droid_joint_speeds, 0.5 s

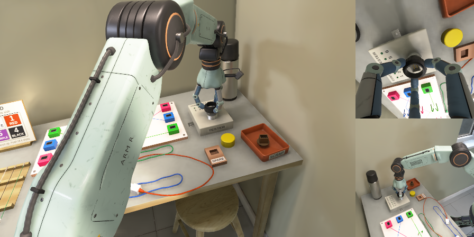R joints -4 40 63 0 67 -167, 605 47 90, -1 1 -100, -99 15 1, 44, tips 0 -29 146, 24 16 146, -28 16 146. Torso joints 153. Base. Camera -18 -203 554, 67 43 -60, 46 -88 -12

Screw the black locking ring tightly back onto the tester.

[0.00, 0.01, 0.02, -0.01, -0.03, -0.01, 0.79, 0.000, 0.000, 0.000, 0.000, 0.000, 0.000, 0.002, 0.001, -0.002, 0.000, 0.000, 0.000, 0.000]
